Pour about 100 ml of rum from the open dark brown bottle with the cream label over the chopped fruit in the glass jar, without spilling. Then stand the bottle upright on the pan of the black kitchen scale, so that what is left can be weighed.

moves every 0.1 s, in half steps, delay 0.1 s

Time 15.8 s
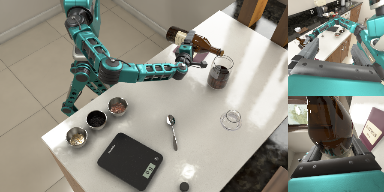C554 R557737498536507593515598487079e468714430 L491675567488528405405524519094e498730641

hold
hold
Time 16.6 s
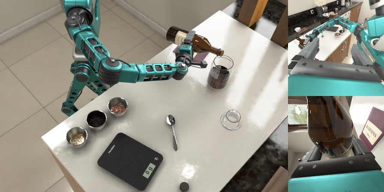C554 R557737498536507593515598487079e468714430 L491675567488528405405524519094e498730641

hold
hold
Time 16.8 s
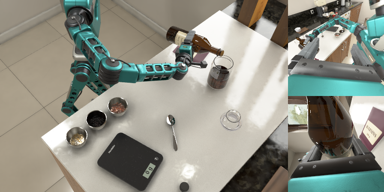C554 R557737498536507593515598487079e468714430 L491675567488528405405524519094e498730641

hold
hold
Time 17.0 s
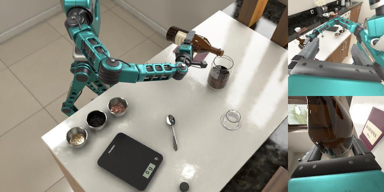C554 R557737498536507593515598487079e468714430 L491675567488528405405524519094e498730641

hold
hold
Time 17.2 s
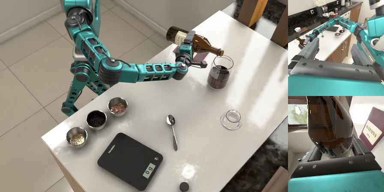C554 R557737498536507593515598487079e468714430 L491675567488528405405524519094e498730641

hold
hold
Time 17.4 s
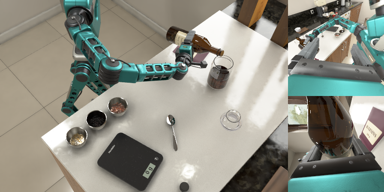C554 R557737498536507593515598487079e468714430 L491675567488528405405524519094e498730641

hold
hold
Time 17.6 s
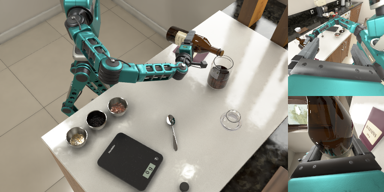C554 R557737498536507593515598487079e468714430 L491675567488528405405524519094e498730641

hold
hold
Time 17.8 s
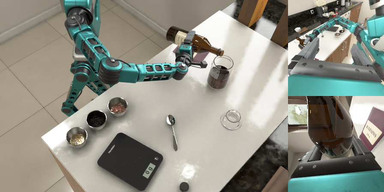C554 R557737498536507593515598487079e468714430 L491675567488528405405524519094e498730641

hold
hold
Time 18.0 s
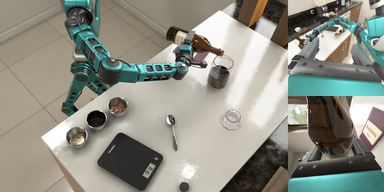C554 R557737498536507593515598487079e468714430 L491675567488528405405524519094e498730641

hold
hold
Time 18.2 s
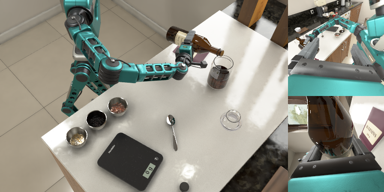C554 R557737498536507593515598487079e468714430 L491675567488528405405524519094e498730641

hold
R496494502497500498500
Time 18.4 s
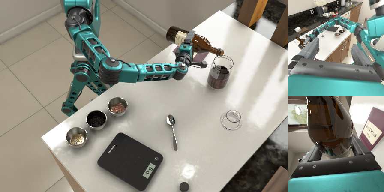C554 R557737498536507593515598487079e468714430 L491675567488528405405524519094e498730641

R490490503493500492500
R484484501491500488500
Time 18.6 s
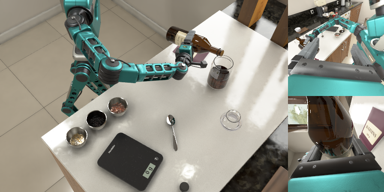C554 R557737498536508593516598486079e468713429 L491675567488528405405524519094e498730641

R479482494488500486500
R473480482485504481500
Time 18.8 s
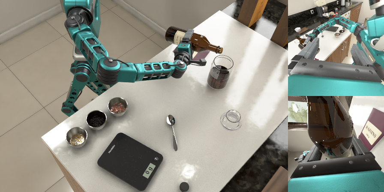C554 R555736498537510592520596482079e466712428 L491675567488528405405524519094e498730641

R466476469481506478500
R460474454479510479500
